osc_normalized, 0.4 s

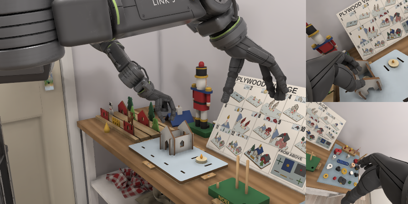R 500 -401 1117, 0 0 -100, 100 0 0, 81, tips 13 -10 103, 18 89 104, 3 90 105, -11 90 102, -24 88 86. L 472 139 901, 13 -23 -97, -93 -35 -4, 20, tips 12 -23 104, 20 -56 105, 5 -56 105, -9 -34 52, -19 -33 47. Base. Camera 203 -954 1280, 19 94 -27, 98 -21 -4

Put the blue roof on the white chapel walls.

[0.000, 0.000, 0.000, 0.000, 0.000, 0.000, -1.00, 0.000, 0.000, 0.000, 0.000, 0.000, 0.000, 0.000, 0.000, 0.000, 0.000, 0.000, 0.000, 0.000, 0.000, 0.000, 0.036, 0.084, 0.028, 0.011, 0.005, -0.021, 0.20, 0.000, 0.049, 0.000, 0.000, -0.050, 0.000, 0.000, -0.050, 0.000, 0.001, 0.001, 0.017, 0.000, -0.002, 0.012, 0.000, 0.000, 0.000]
